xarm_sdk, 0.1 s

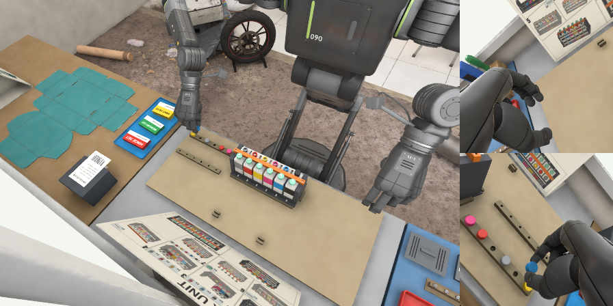R 392 -293 84, 0 0 -100, 95 31 1, 4, tips 15 33 124, 16 60 125, 7 44 67, -9 40 59, -21 40 53. L 421 256 204, 0 0 -100, -100 1 0, 40, tips 15 -19 124, 24 -74 125, 6 -74 125, -10 -41 66, -22 -39 59. Base. Camera 787 156 772, -44 -35 -83, -53 84 -8
right.set_servo_cartesian([391.7, -292.7, 83.8, 179.7, 0.0, 107.9])
right.set_gripper_position(37)
right.move_thumb(14.8, 33.0, 123.8)
right.move_index(16.0, 60.2, 125.1)
right.move_middle(6.5, 44.0, 66.8)
right.move_ring(-9.5, 39.9, 59.2)
right.move_little(-21.2, 40.0, 53.2)
left.set_servo_cartesian([420.7, 256.1, 203.8, 179.8, 0.0, -90.5])
left.set_gripper_position(356)
left.move_thumb(14.8, -19.0, 124.4)
left.move_index(23.7, -73.9, 125.4)
left.move_middle(6.2, -74.4, 125.1)
left.move_ring(-9.6, -40.5, 66.1)
left.move_little(-21.5, -39.2, 59.3)
base.move(0.0, 0.0, 0.0)

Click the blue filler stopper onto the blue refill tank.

right.set_servo_cartesian([391.2, -276.6, 136.2, 179.7, 0.0, 111.4])
right.set_gripper_position(0)
right.move_thumb(16.0, 38.7, 122.5)
right.move_index(16.4, 55.0, 123.6)
right.move_middle(6.5, 44.0, 65.2)
right.move_ring(-9.5, 40.8, 58.4)
right.move_little(-20.8, 41.1, 52.2)
left.set_servo_cartesian([420.1, 255.9, 204.1, 179.8, 0.0, -90.5])
left.set_gripper_position(355)
left.move_thumb(14.9, -19.1, 124.0)
left.move_index(23.6, -74.0, 125.4)
left.move_middle(6.2, -74.5, 125.1)
left.move_ring(-9.6, -40.6, 65.4)
left.move_little(-21.3, -39.5, 59.5)
base.move(0.0, -0.2, 0.0)
